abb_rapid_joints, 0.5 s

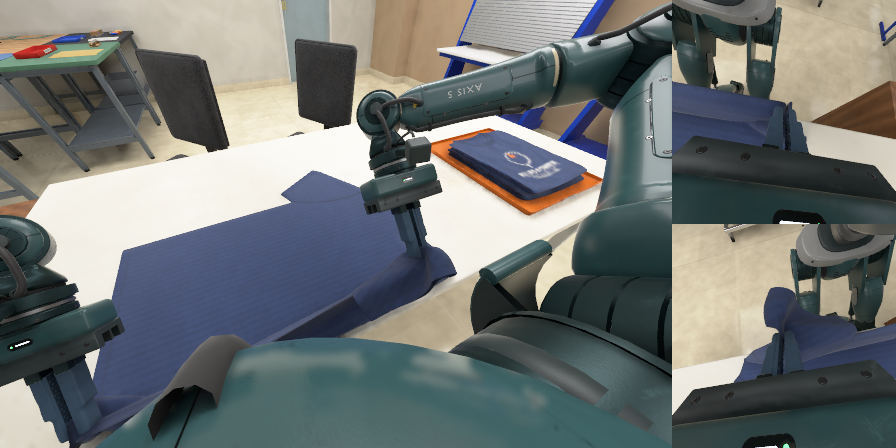R joints 126 54 -129 120 -38 99 -126, 240 -240 152, -72 2 -70, 1 100 1, 5. L joints 103 55 -114 120 -50 98 -119, 239 223 93, -71 0 -70, 0 100 0, 5. Torso joints 252. Base. Camera 101 -34 431, 62 -30 -72, -43 -90 0
T_ROB_R: MoveAbsJ [126.0,54.5,-129.4,119.8,-38.4,99.5,-126.0], vmax, fine, tool0;
T_ROB_R: g_MoveTo 4.5;
T_ROB_L: MoveAbsJ [103.3,55.0,-113.5,119.8,-49.5,98.0,-119.5], vmax, fine, tool0;
T_ROB_L: g_MoveTo 5.4;
Set_torso [252.4];
Set_base [0.0,0.0,0.0];

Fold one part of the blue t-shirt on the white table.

T_ROB_R: MoveAbsJ [126.4,55.4,-129.4,121.3,-38.5,99.3,-125.2], vmax, fine, tool0;
T_ROB_R: g_MoveTo 0.0;
T_ROB_L: MoveAbsJ [103.3,55.7,-113.5,121.1,-49.7,97.7,-118.9], vmax, fine, tool0;
T_ROB_L: g_MoveTo 6.7;
Set_base [6.6,0.0,0.0];
